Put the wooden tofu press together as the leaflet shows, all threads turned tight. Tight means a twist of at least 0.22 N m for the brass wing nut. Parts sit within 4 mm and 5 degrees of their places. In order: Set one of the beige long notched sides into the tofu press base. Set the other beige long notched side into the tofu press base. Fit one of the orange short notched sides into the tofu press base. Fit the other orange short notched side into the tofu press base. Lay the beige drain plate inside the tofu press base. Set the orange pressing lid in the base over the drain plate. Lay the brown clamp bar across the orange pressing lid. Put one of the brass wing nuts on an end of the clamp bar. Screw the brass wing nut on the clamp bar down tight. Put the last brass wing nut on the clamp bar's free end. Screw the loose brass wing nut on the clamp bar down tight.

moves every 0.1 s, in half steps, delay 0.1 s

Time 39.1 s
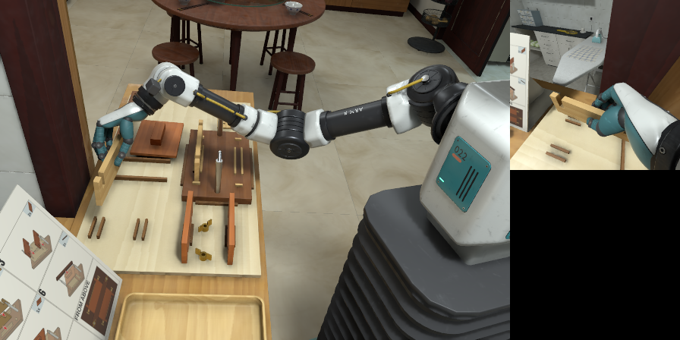C539 R436651442496584445400492496008t516535624i520558626m504558625r488556621l472555609e538642464

R533408576498500509500
R530424563499500507500
R523444546
R513466525
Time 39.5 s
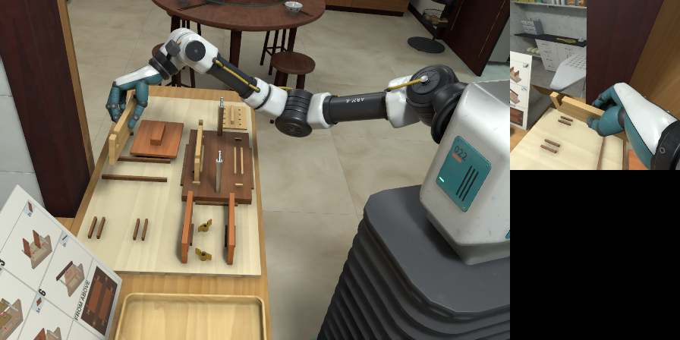C539 R442637455492583445401487496009t515534624i520558626m504557625r488556621l472554609e542636478

hold
hold
hold
hold
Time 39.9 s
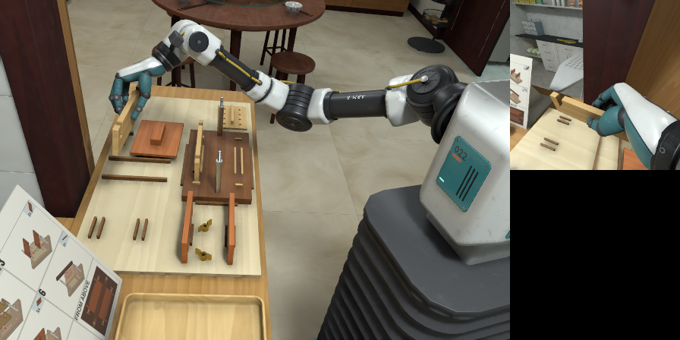C539 R442635456492583445401488496009t515534624i520558626m504557625r488556621l472554609e542635479

hold
hold
R506494500
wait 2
R504496498
